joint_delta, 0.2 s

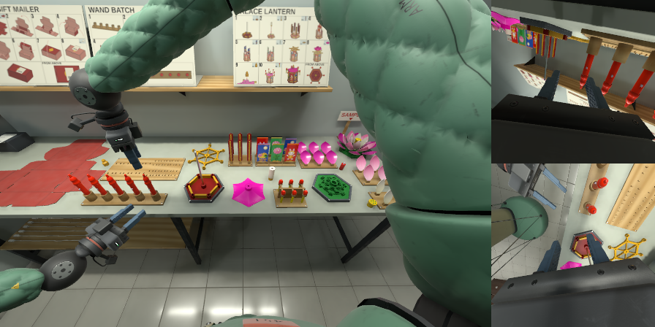R joints 129 -3 -116 101 128 -60 155, 578 272 278, 0 0 -100, 94 34 0, 50. L joints 62 92 -107 140 -74 -33 134, 520 332 94, 84 -52 -11, 53 85 0, 50. Torso joints 624. Base. Camera 142 -5 611, 74 -11 -66, -15 -99 1

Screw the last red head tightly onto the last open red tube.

done
